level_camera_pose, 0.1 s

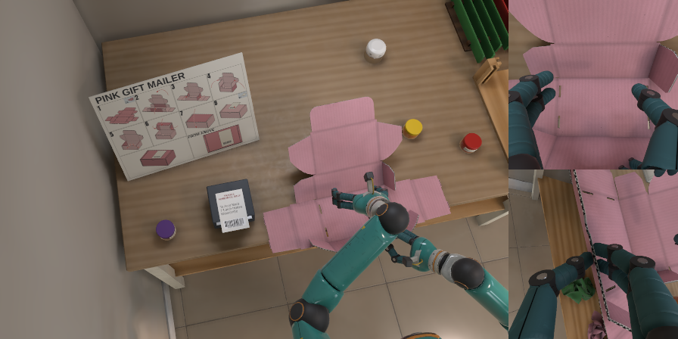R 362 1285 257, -62 63 47, 1 -59 81, 0, tips 0 -7 144, 12 6 146, -12 8 146. L 275 1224 376, -14 84 52, 98 6 18, 96, tips 0 57 146, 12 -56 147, -12 -56 147. Base. Camera 2146, 0 94 34, 100 0 0
R591821314438563547501441581000t500500500i500500500m500500500 L569806344486584552598506518096t500500500i500500500m500500500 B500500500

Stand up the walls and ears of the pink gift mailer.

R590821314440563549504441580000t500520489i500483492m500479489 L569812344486584552598506517096
